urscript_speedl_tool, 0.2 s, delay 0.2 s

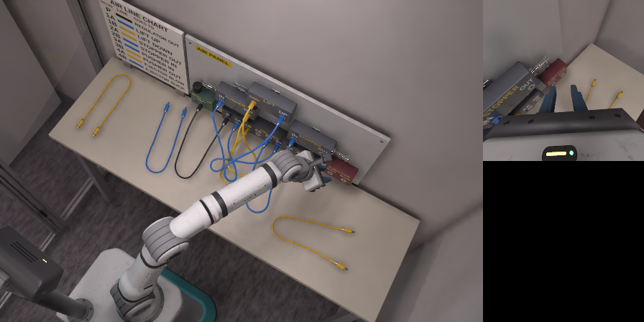R 310 1429 557, 62 76 20, 29 1 -96, 28. Base. Camera 2536, 4 92 39, 100 -4 0

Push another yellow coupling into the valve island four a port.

speedl(in_tool([-0.033, 0.148, 0.227, -0.50, 0.04, 0.50]), a=5)
rq_move(189)
set_base([0.000, 0.000, 0.00])
